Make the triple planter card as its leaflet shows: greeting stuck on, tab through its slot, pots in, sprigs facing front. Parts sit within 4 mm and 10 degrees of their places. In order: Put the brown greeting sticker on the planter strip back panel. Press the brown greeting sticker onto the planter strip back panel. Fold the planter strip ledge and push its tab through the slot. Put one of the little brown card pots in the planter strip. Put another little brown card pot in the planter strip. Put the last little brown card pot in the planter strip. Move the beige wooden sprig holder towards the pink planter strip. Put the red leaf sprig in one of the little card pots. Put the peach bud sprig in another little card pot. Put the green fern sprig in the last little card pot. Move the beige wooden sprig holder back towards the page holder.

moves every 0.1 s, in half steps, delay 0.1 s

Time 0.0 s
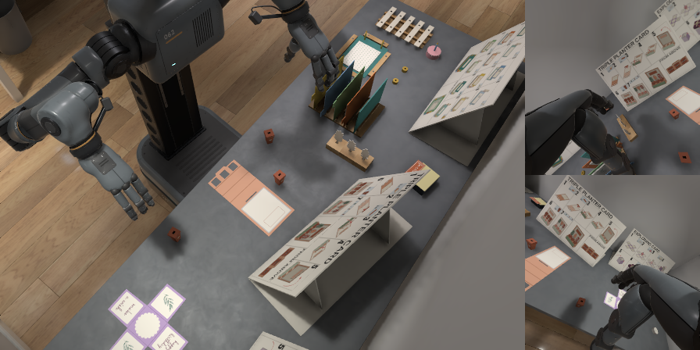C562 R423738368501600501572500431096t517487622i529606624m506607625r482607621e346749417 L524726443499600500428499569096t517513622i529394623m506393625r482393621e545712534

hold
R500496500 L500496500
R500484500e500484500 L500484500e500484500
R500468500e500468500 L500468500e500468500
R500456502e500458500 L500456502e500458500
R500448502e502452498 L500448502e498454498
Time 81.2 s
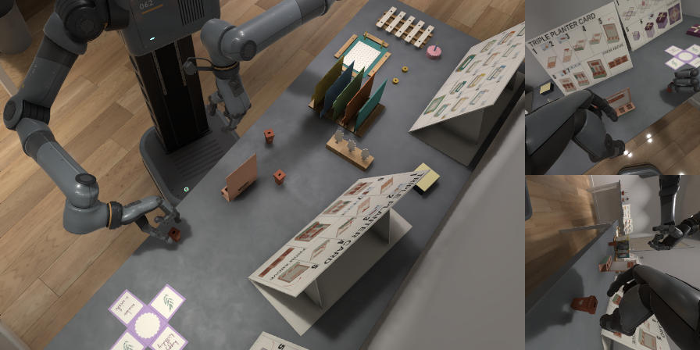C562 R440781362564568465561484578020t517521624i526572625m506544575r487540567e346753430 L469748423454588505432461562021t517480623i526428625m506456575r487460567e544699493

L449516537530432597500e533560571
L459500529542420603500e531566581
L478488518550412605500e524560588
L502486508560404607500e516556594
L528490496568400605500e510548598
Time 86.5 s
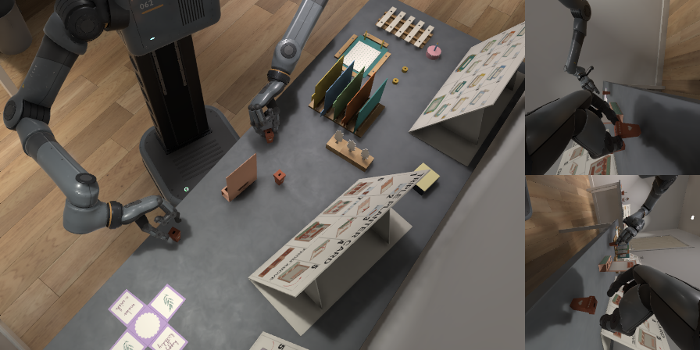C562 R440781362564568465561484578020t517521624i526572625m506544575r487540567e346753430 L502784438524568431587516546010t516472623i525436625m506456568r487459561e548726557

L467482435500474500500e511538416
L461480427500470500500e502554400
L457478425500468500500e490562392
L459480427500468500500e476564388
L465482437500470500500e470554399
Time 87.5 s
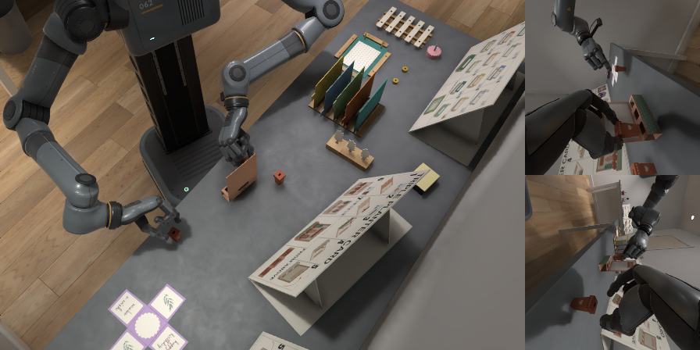C562 R440781362564568465561484578020t517521624i526572625m506544575r487540567e346753430 L486776409551568448560515579010t517472623i525436625m506456567r487459560e542748514

hold
hold
hold
L502506498498498502500
L506514496496498504500
L504518496496498504500
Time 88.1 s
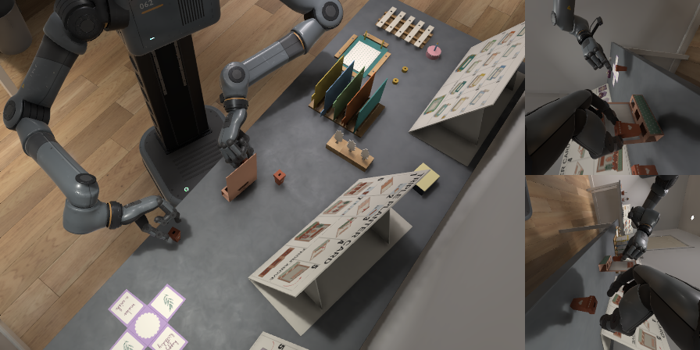C562 R440781362564568465561484578020t517521624i526572625m506544575r487540567e346753430 L486777408551568448559516579010t517472623i525436625m506456567r487459560e541749514

L502520498
L498522500
L500524502
L500524502
L500524500
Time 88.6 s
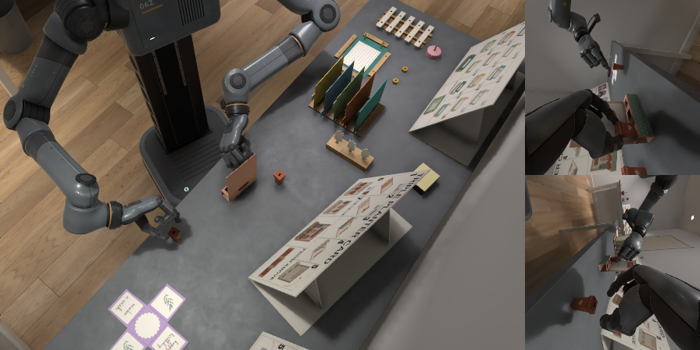C562 R440781362564568465561484578020t517521624i526572625m506544575r487540567e346753430 L487782408551568447558519579010t517472623i525436625m506456567r487459560e540752516

hold
L498504500
hold
hold
Lt501496499i500503499
Lt500499500i500501500
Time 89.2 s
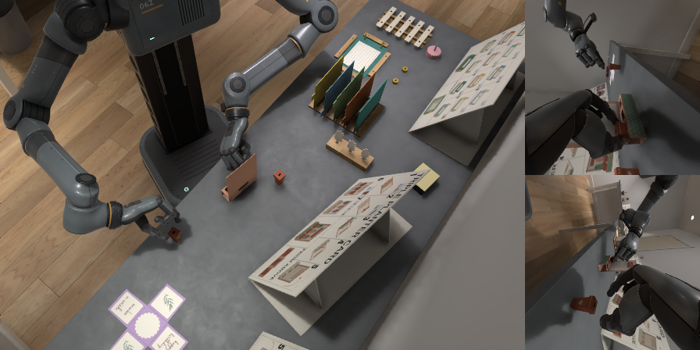C562 R440781362564568465561484578020t517521624i526572625m506544575r487540567e346753430 L487786407551568447558519579010t517472623i525436625m506456567r487459560e539753516

Lt500501500i500499500
Lt500502500i500499500
Lt500502500i500498500
Lt500502500i500498500
Li500498500
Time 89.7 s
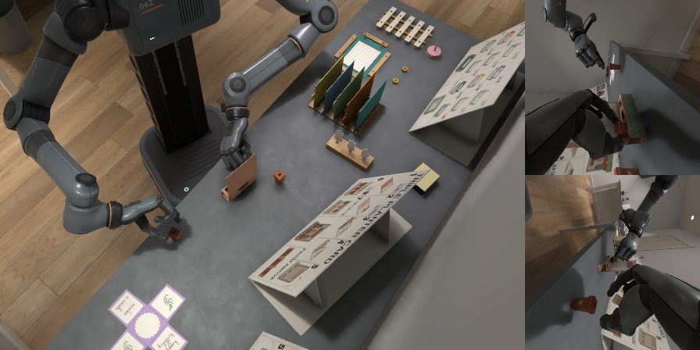C562 R440781362564568465561484578020t517521624i526572625m506544575r487540567e346753430 L487786407551568447558519579013t516475623i525434625m506456567r487459560e539753516

Li500498500m500500504r500501503
Lm500500506r500501505
Lm500500506r500501505
Li500499500m500500504r500500504
hold
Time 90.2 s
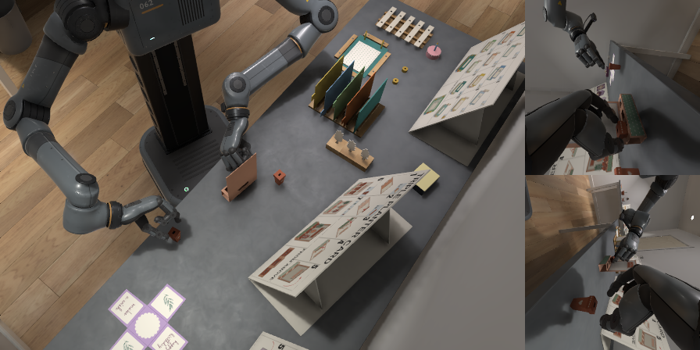C562 R440781362564568465561484578020t517521624i526572625m506544575r487540567e346753430 L487786407551568447558519579015t516476623i525432625m506456573r487460565e539753516

Lm500500502
R500502500 L500498502r500500501
R500512498500498500500 L498482504
R500524498 L496466510
R500526498 L493460530496502504500e516482518
R500522500 L501464550492502508500
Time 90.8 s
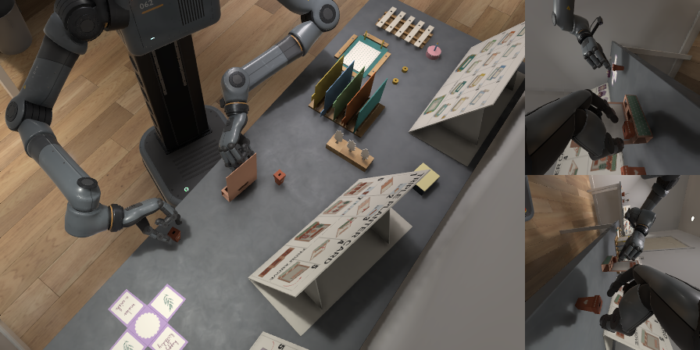C562 R440784362564568465560484579020t517521624i526572625m506544575r487540567e347754430 L486781409550568446558519579015t516476623i525431625m506456575r487460567e540752516

R500518500 L535470561486504514500
R502516502 L567478553484506518500
R502510502 L582492519488506514500
L582504479494502508500
L573512453
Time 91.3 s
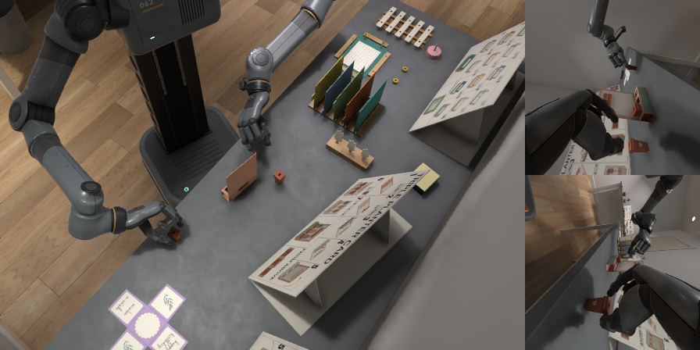C562 R441788363564568465560484579020t517521624i526572625m506544575r487540567e348755430 L500775419540567437558535574015t516476623i525431625m506456575r487460567e546744538

L555516445
L533516451e501506470
L515514462e497510470
L504508480e496510484
Le498504496
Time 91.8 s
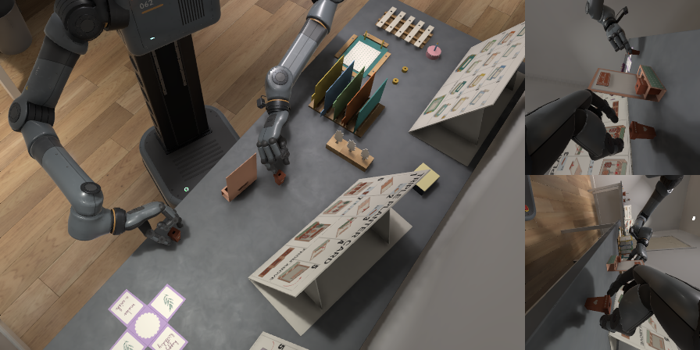C562 R440788362564568465560484578020t517521624i526572625m506544575r487540567e348755430 L510779407539567437557536574015t516476623i525431625m506456575r487460567e546744534

L500500500
hold
Rt500505499i500498500
Rt500507499i500496500
Rt500506500i500496500
Rt500504500i500495500
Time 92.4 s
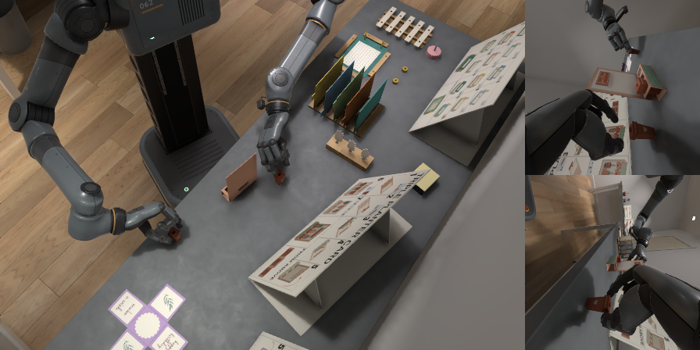C562 R440788362564568465560484578014t517526623i526569625m506544575r487540567e348755430 L510779407540567437557536574015t516476623i525431625m506456575r487460567e546744533

Rt500503500i500495500
Rt500504500i500495500
Rt500500499i500499500
Rt501504499i500496499m500500498r500500498
Rm500500497r500500497
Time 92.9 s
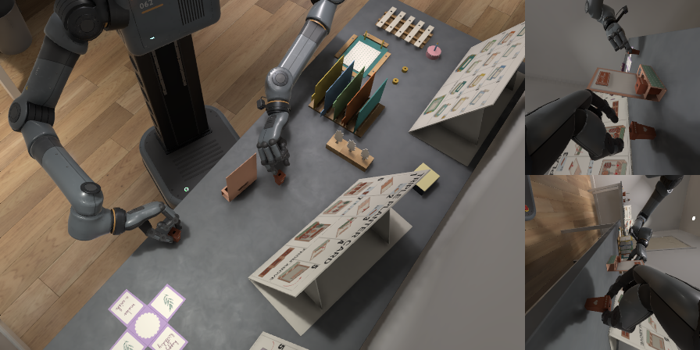C562 R440788362564568465560484578010t517528623i525565625m506544575r487540567e348755430 L510779407540567437557536574015t516476623i525431625m506456575r487460567e546744533

Rt501506499i500495498
Rt500505499m500500497r500500497
Rm500500497r500500497
Rm500500497r500500497
R502498500t501505499m500500497r500501498
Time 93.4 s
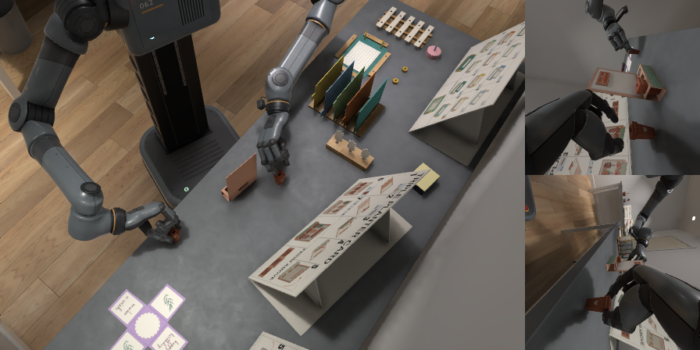C562 R440788362564568465560484578009t516529623i525565624m506544570r487540562e348755430 L510779407540567437557536574015t516476623i525431625m506456575r487460567e546744533

R506486506
R516476516500504500500
R533476537500508500500
R553482555500514500500e482502518
R565484567500518500500e482502518
